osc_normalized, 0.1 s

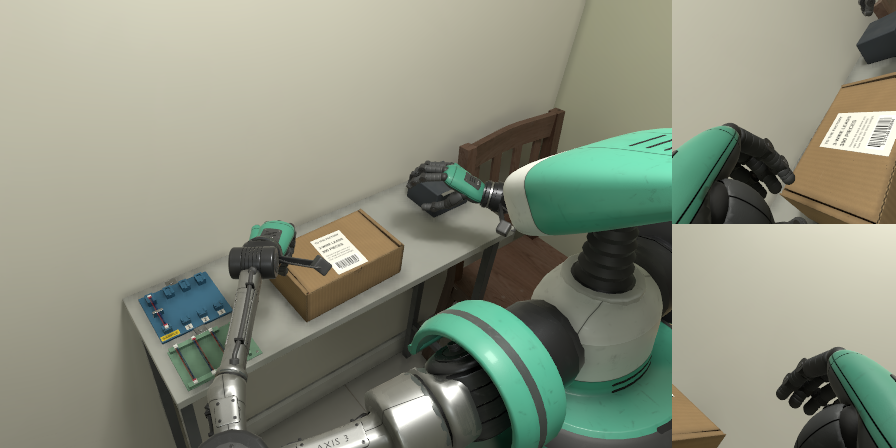R 536 -138 979, 65 50 -57, 46 35 82, 51, tips 15 14 124, 21 79 126, 4 80 125, -13 80 122, -27 82 109. L 513 219 984, 26 -21 -94, -72 61 -34, 29, tips 15 -25 125, 21 -69 125, 4 -69 125, -13 -70 122, -28 -71 110. Base. Camera -170 584 1731, 62 -44 -65, -56 -83 2

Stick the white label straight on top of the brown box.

[0.000, 0.000, 0.000, 0.000, 0.000, 0.000, -0.05, 0.000, 0.000, 0.000, 0.000, 0.000, 0.000, 0.000, 0.000, 0.000, 0.000, 0.000, 0.000, 0.000, 0.000, 0.000, 0.000, 0.019, 0.008, -0.006, -0.006, 0.013, 0.38, 0.000, 0.000, 0.000, 0.000, 0.000, 0.000, 0.000, 0.000, 0.000, 0.000, 0.000, 0.000, 0.000, 0.000, 0.000, 0.000, 0.000, 0.000]
